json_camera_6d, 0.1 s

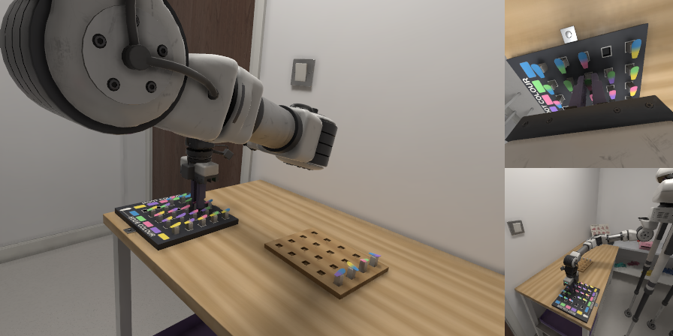R -150 95 876, -8 96 27, 70 25 -67, 12. Base. Camera 382, 9 -96 -27
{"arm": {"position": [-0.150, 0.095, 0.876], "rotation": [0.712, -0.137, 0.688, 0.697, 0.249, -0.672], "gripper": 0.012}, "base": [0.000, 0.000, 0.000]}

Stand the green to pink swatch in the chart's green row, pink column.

{"arm": {"position": [-0.151, 0.104, 0.877], "rotation": [0.712, -0.136, 0.689, 0.698, 0.249, -0.672], "gripper": 0.009}, "base": [0.000, 0.000, 0.000]}
